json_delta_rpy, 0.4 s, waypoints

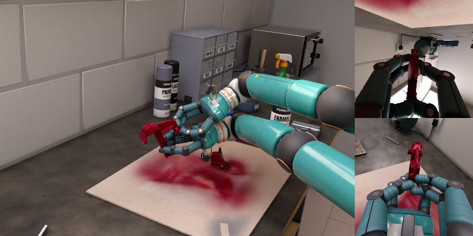R 670 -9 156, 53 67 -52, 84 -48 23, 0, tips 0 -8 132, 12 10 133, -12 0 129. L 691 22 111, 59 79 -18, -81 59 -3, 3, tips 0 10 144, 12 -11 146, -12 -9 145. Camera 213 851 557, 45 -82 -35, -86 -50 7

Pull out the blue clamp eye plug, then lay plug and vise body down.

{"right": {"position": {"x": -1.3, "y": -3.8, "z": 4.4}, "rotation": {"roll": 0.1, "pitch": -0.2, "yaw": -0.1}, "thumb": {"thumb_x": 0.0, "thumb_y": 15.9, "thumb_z": -12.8}, "index": {"index_x": 0.0, "index_y": -17.7, "index_z": -11.6}, "middle": {"middle_x": 0.0, "middle_y": -6.6, "middle_z": -4.7}}, "left": {"position": {"x": 1.6, "y": 2.9, "z": -2.6}, "rotation": {"roll": -0.2, "pitch": 0.2, "yaw": 0.0}, "grip": 0.00, "thumb": {"thumb_x": 0.0, "thumb_y": -31.2, "thumb_z": -18.2}, "index": {"index_x": 0.0, "index_y": 36.8, "index_z": -24.9}, "middle": {"middle_x": 0.0, "middle_y": 29.6, "middle_z": -18.9}}}
